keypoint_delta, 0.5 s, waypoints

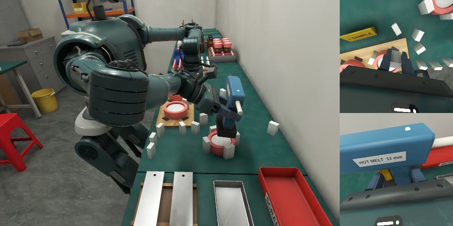R 176 336 528, 86 49 -10, -11 0 -99, 58. L 64 386 736, 0 100 -2, -54 -2 -84, 25. Base. Camera 513, -4 52 85, 100 8 0

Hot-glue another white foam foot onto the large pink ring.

R500499500499500496500500505 L481572504493501512507500488
